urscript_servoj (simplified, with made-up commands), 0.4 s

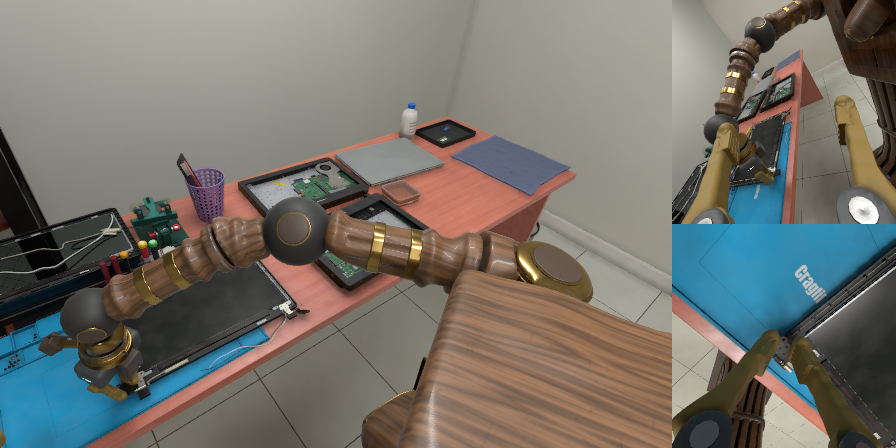R joints 100 -12 46 47 -56 -62 40, 588 24 37, 13 -3 -99, 15 -99 5, 13. L joints 134 40 11 93 37 -87 31, 425 206 267, -24 -97 -9, -92 26 -31, 100. Torso joints 310. Camera 140 207 687, 31 -73 -61, -90 -44 6
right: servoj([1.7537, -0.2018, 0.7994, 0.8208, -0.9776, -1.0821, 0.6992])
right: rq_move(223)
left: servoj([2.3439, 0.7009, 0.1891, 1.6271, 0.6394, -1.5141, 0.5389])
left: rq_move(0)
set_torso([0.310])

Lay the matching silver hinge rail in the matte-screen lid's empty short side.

right: servoj([1.7172, -0.2160, 0.7890, 0.7797, -0.9789, -1.0741, 0.6846])
right: rq_move(255)
